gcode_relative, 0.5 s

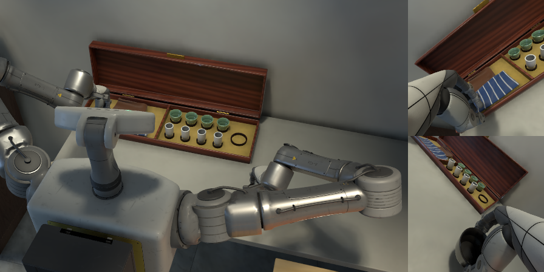R 462 -309 84, 0 0 -100, 94 34 0, 65, tips 12 10 134, 26 92 136, 7 92 135, -11 47 61. L 610 285 163, -9 0 -100, -100 -1 9, 9, tips 17 -38 135, 24 -63 135, 6 -63 136, -11 -64 132. Base. Camera -555 -356 1382, 68 16 -72, 24 -97 2

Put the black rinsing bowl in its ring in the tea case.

T1 G91 G1 X61.4 Y23.5 Z15.0 A-0.1 B-0.2 C-4.0 S50.8
T2 G91 G1 X0.3 Y0.2 Z-0.2 A0.0 B0.0 C0.0 S8.8
